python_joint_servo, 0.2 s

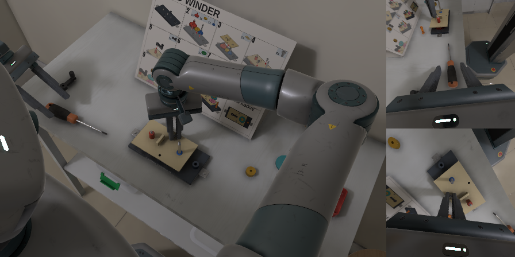R joints 86 5 -101 105 -97 80 57, 468 85 50, -1 0 -100, -70 72 0, 9. L joints 81 98 -109 117 -52 51 91, 357 414 60, 10 -69 -72, -99 -15 0, 62. Torso joints 673. Base. Camera 79 -203 850, 46 27 -85, 55 -84 3
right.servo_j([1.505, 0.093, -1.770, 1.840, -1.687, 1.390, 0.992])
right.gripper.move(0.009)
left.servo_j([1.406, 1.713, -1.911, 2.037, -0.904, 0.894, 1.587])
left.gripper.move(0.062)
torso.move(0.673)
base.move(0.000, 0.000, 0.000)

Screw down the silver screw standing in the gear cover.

right.servo_j([1.478, 0.100, -1.742, 1.842, -1.713, 1.424, 1.651])
right.gripper.move(0.000)
left.servo_j([1.405, 1.711, -1.913, 2.036, -0.904, 0.891, 1.586])
torso.move(0.674)
